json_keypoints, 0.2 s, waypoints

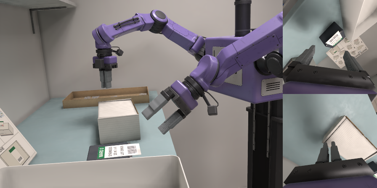R 600 -186 171, 3 -1 -100, -63 78 -3, 12. L 569 287 138, 78 -15 -61, 61 44 66, 94. Base. Camera 848 998 391, -31 -92 -22, -94 34 -7
{"right": {"points": [595.9, -185.2, 290.6, 610.3, -198.8, 171.1, 590.0, -173.5, 170.2]}, "left": {"points": [476.1, 305.1, 211.1, 603.7, 312.5, 175.1, 534.8, 262.1, 100.1]}, "base": [0.0, 0.0, 0.000]}

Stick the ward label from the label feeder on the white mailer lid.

{"right": {"points": [595.5, -185.1, 290.6, 610.5, -198.7, 171.2, 590.1, -173.4, 170.2]}, "left": {"points": [476.2, 325.4, 186.7, 589.5, 309.5, 142.1, 559.9, 301.7, 100.0]}, "base": [0.1, 0.0, 0.000]}
